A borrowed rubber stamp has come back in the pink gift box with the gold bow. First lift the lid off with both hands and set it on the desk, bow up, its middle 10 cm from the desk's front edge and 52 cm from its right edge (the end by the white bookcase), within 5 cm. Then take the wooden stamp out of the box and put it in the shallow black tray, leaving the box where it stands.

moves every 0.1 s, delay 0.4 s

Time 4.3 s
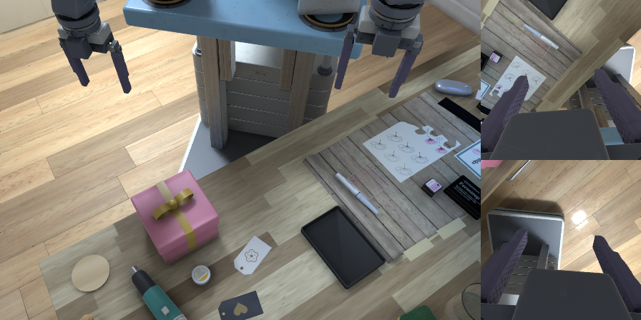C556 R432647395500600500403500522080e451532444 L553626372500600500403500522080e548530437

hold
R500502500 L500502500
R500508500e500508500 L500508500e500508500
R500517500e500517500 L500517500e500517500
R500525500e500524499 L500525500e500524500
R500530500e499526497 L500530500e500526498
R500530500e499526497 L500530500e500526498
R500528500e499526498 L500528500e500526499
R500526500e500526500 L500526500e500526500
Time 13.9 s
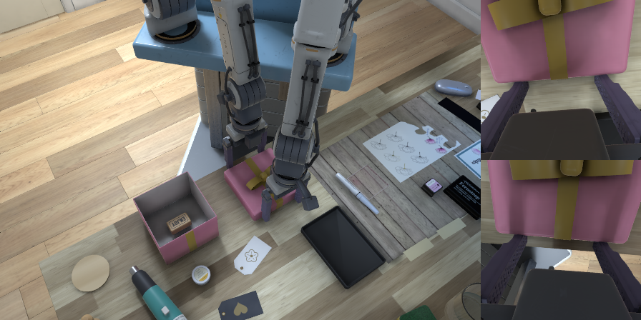C556 R502709391500600500415501447080e487577415 L524709356500600500585500553080e533578386

R500487500 L500485500
R500472500 L500470500
R500455500 L500452500
R500445500 L499444500500498500500
R499436500 L496441500500492500500
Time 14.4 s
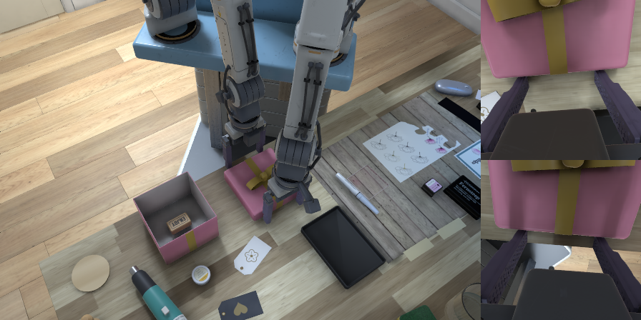C556 R502708392500600500415500447080e487576416 L524709355500600500585500553080e533578386

R497431500 L492443499500484500500
R486432498 L482450498501475500500
R472438495 L472458496501470500492
R453456492 L461471494501467500500
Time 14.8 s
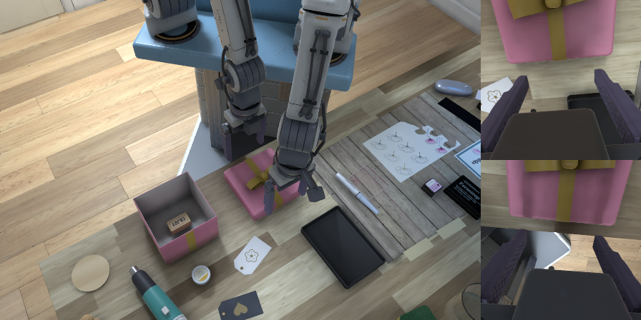C556 R502692392501600500415500447080e479566428 L524692355500600500584500554080e536568399

R439475490 L455482493500466500493
R430490488 L450492492500465500500
R426497488 L449498492500465500494
R425500487 L448502492500465500500
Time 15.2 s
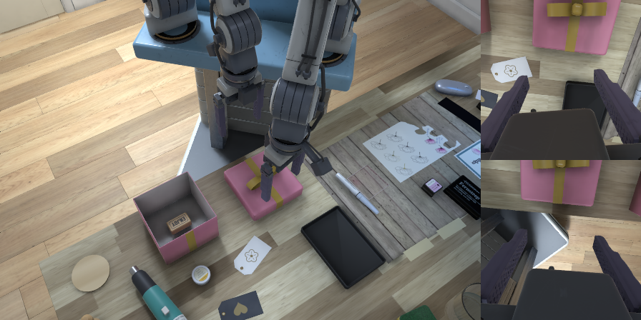C556 R496669390501600500415501447080e468558442 L517675354500600500564500577072e535563407

R425501487 L448503492500465500496
R425501487 L448504492500465500500
R426501488 L448504492500465501500
R429501488 L449504492500466501500
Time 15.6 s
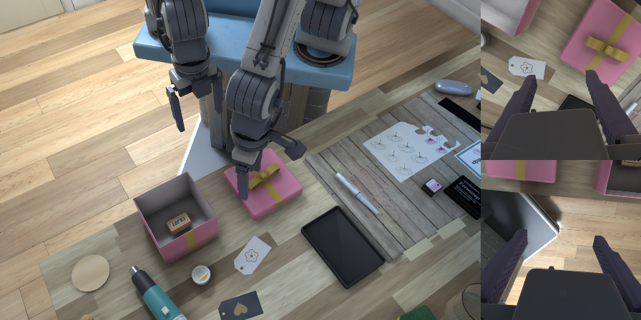C556 R472665386501600500415501447080e460557444 L500672352500600500527500596059e527567404

R434502489 L451503493500468501500
R441502490 L457503494500471500500
R449501492 L465502495500476500500
R458501493 L478501496500485500500
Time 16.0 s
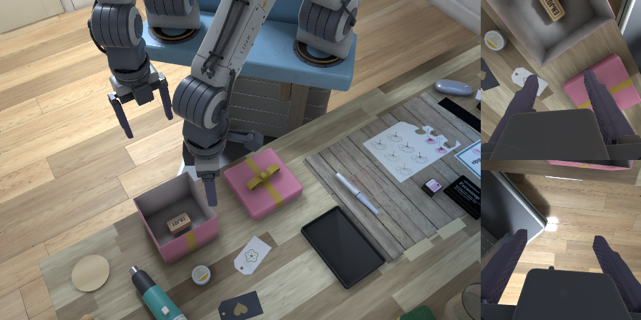C556 R446665382501600500415501447080e453558440 L481673349500600500484500599055e517573400

R467501494
R479500496 L497500500
hold
hold
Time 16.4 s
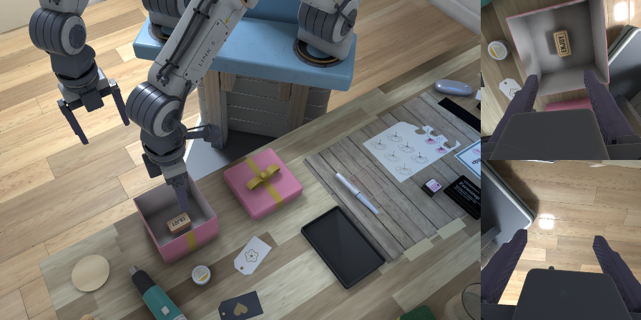C556 R425665379501600500415501447080e447560435 L467674347501600500453500588055e509580397

hold
hold
L500514499500499500500
R500500500 L501530499500498500500
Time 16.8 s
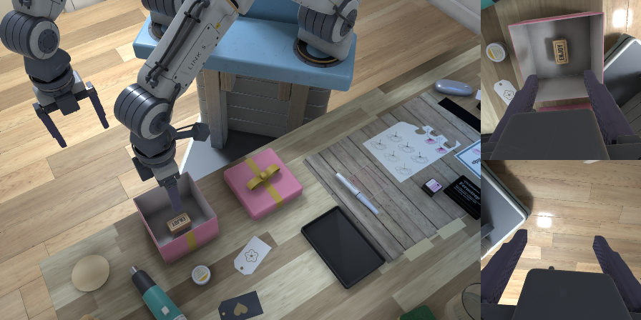C556 R418665378501600500415501447080e444561433 L465674346501600500450500586055e509580397

L501545499500498500500
L501550500
L500551500
L500548500
L500541500
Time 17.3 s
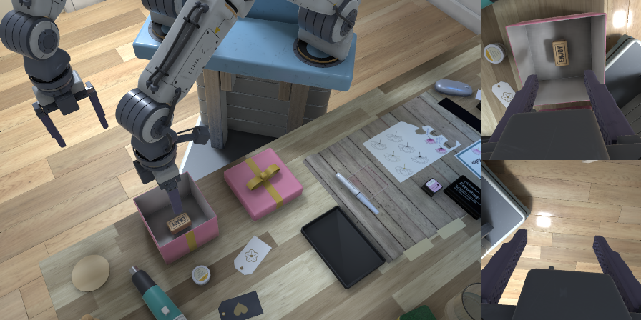C556 R418665378500600500415500447080e444561433 L465680346501600500449500586055e507583394

L500534500
L500526500
L500519500
L500511500
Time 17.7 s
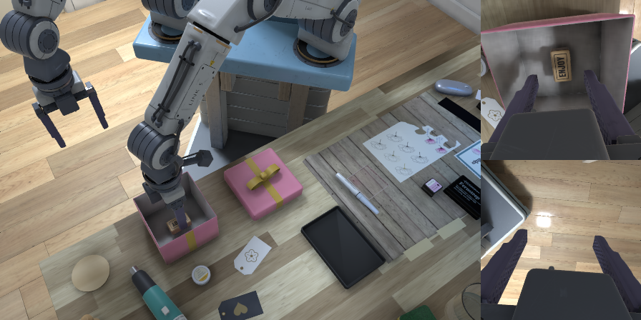C556 R418665378500600500415500447080e444561433 L465698346501600500448500585055e503591390

hold
hold
L500500500500499500460
L500500500500499500460
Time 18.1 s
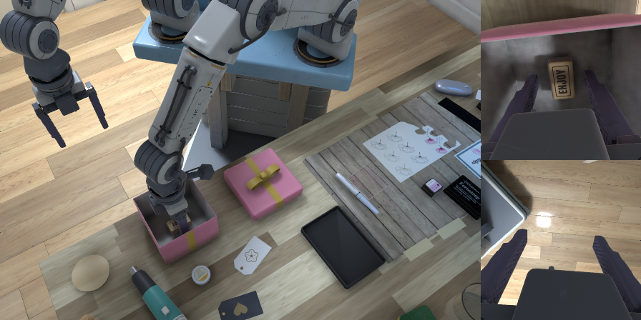C556 R418665378500600500415500447080e444561433 L465707346500600500448500586055e501595388

L500500500500500500460
L500500500500500500473
L500498500
L500489500
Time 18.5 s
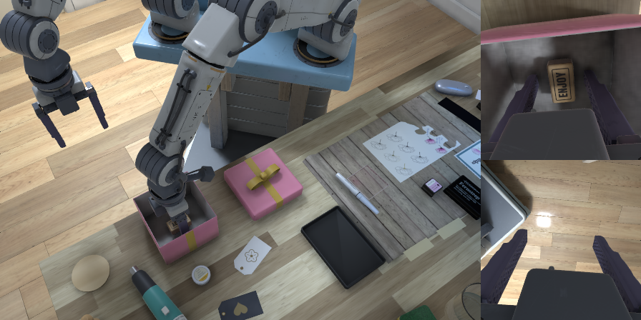C556 R418665378500600500415500447080e444561433 L465708346500600500448500585037e501596388

L500476500
L500462500
L500452500
L500446501
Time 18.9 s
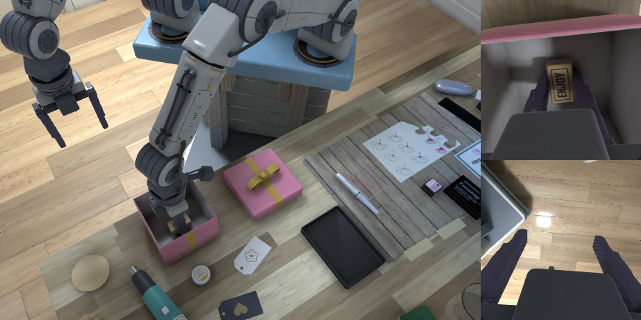C556 R418665378500600500415500447080e444561433 L465707346500600500448500585026e502595388

L500444501
L500447500
L500453500
L500470500
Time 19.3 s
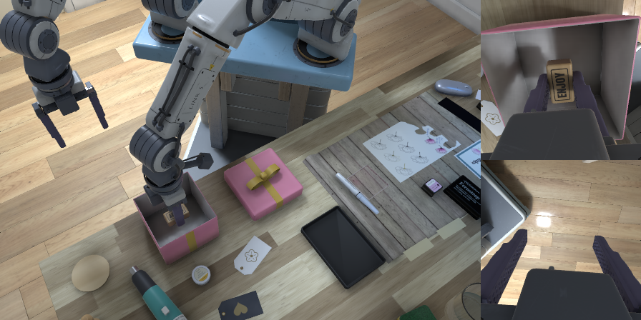C556 R418665378500600500415500447080e444561433 L465691346500600500448500585026e505587392

L500485500
hold
hold
hold
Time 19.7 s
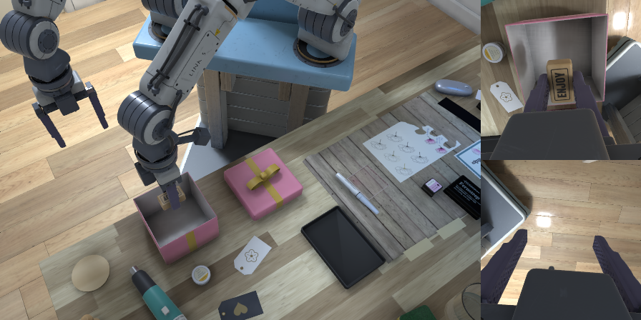C556 R418665378500600500415500447080e444561433 L465675346500600500448500585026e509580396

L516500498500497500500
L533500496500492500500
L553499493500488500500
L564499492500485500500
L573499491500483500500
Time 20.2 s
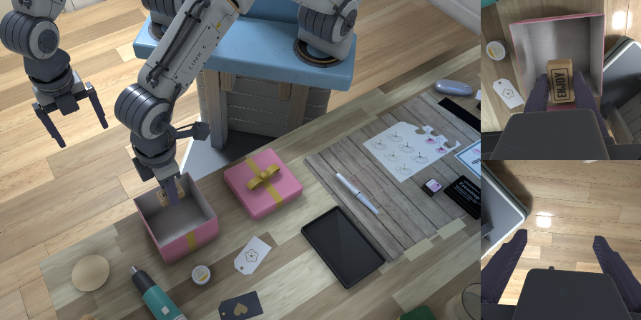C556 R418665378500600500415500447080e444561433 L465674346500600500447500585026e510580397

L577499490500482500500
L579498490500482499500
L579498490500482499500
L579498490500482499500
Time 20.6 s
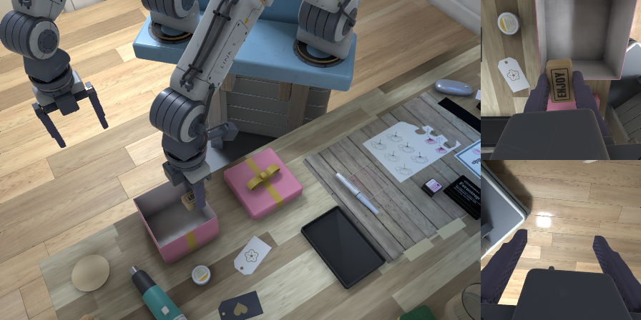C556 R418665378500600500415500447080e444561433 L484674344500600500435500576026e521573397

L579499490500481499500
L579501490500481499500
L578506490500481499500
L572520491500482500500
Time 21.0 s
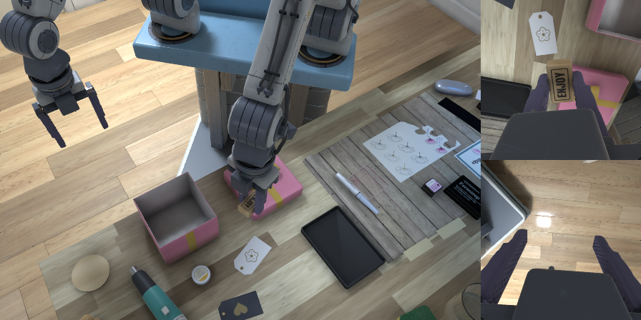C556 R418665378500600500415500447080e444561433 L512673340500600500420500560026e534569398

L562535492500483500500
L545547495500486499500
L528552497499490499500
L513548499499494499500
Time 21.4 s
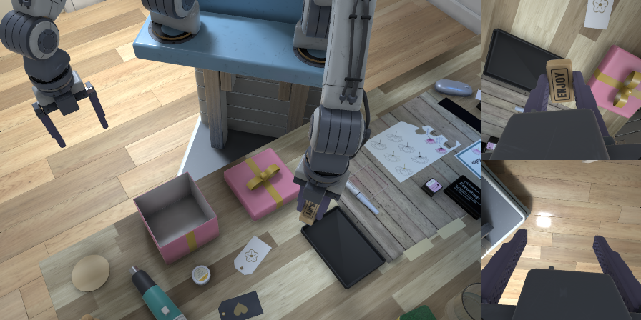C556 R418665378500600500415500447080e444561433 L540674336500600500408500540026e546569395

L505540500
L501524500
L500511500
hold
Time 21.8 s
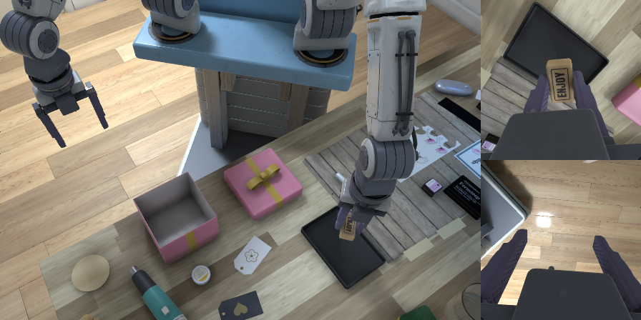C556 R418665378500600500415500447080e444561433 L555690334500600500403500525026e552577386

L499500500
hold
hold
hold
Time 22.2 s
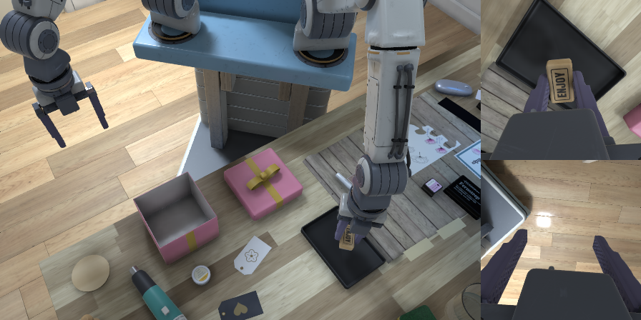C556 R418665378500600500415500447080e444561433 L556699334500600500403500523026e552580383

L500508500
L500515500
L500520500
L500518500
L500514500
L500511500500500500523
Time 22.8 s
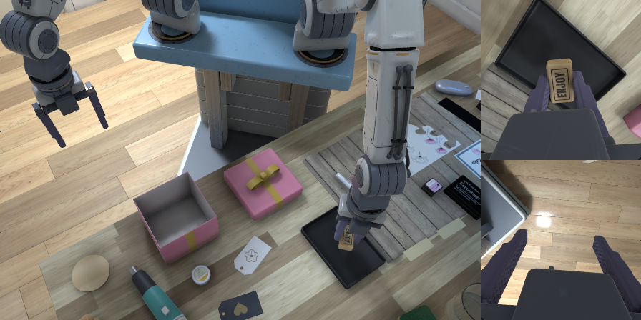C556 R418665378500600500415500447080e444561433 L555700334500600500403500523026e552581381

hold
L500503500
hold
hold
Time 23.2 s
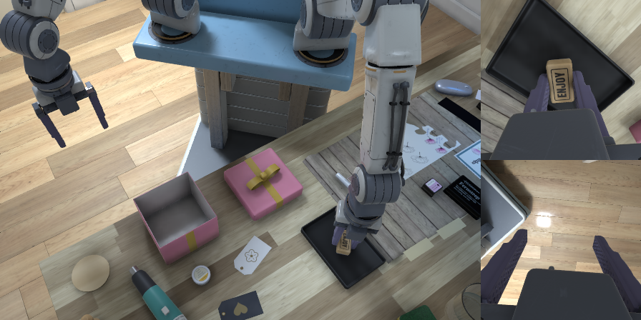C556 R418665378500600500415500447080e444561433 L555706334500600500403500523029e552584378

hold
L500488500
L500475500
L500460501
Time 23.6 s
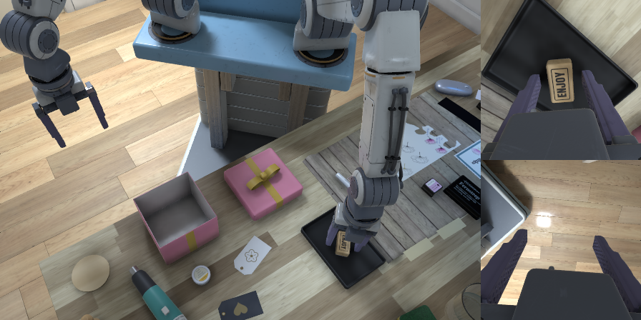C556 R418665378500600500415500447080e444561433 L555708334500600500403500523049e552585378

L500452503
L499447510
L499447519
L498452529
L497459535
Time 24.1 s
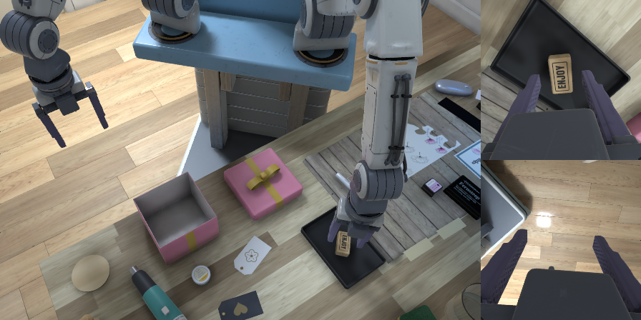C556 R418665378500600500415500447080e444561433 L555698334500600500403500523049e552578384

L497469535
L498478531
L499488521
hold
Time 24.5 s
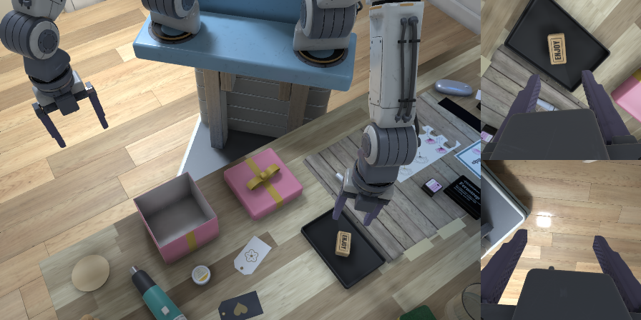C556 R418665378500600500415500447080e444561433 L555680341500600499403500523049e551567399

hold
hold
hold
hold
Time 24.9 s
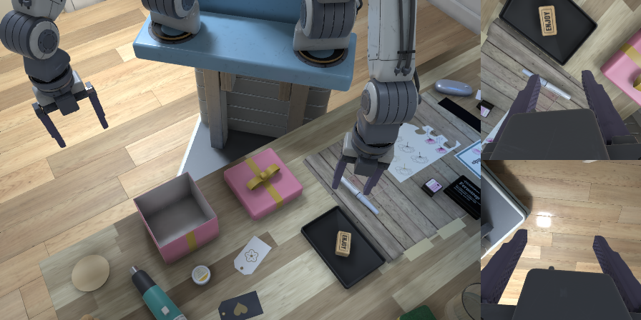C556 R418665378500600500415500447080e444561433 L554673351500600500403500523049e550562408

hold
hold
hold
hold
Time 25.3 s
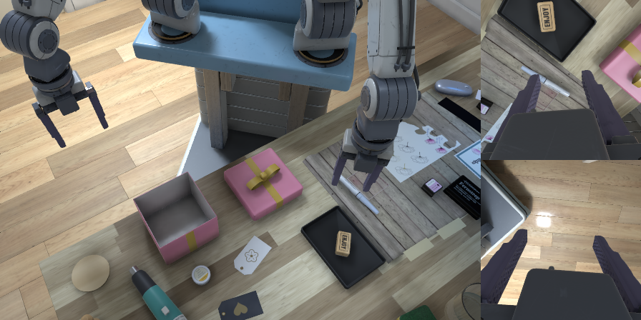C556 R418665378500600500415500447080e444561433 L554673351500600500403500523049e550562408

hold
hold
hold
hold
